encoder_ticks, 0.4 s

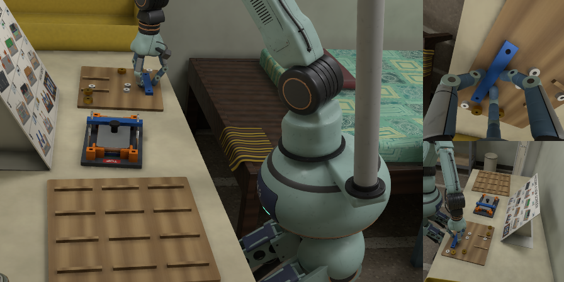R joints 53 27 100 13 47 -57, 288 -404 23, 0 0 -100, 100 -7 0, 27, tips 0 -24 147, 16 11 146, -19 12 146. Torso joints 152. Base. Camera 607 1414 837, -25 -85 -47, -97 23 11
2653,2358,3181,2193,2580,1397,27,0,-24,147,16,11,146,-19,12,146,152,0,0,2048

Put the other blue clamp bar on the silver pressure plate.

2655,2342,3178,2189,2598,1400,11,0,-18,145,12,6,144,-16,9,145,152,0,0,2048
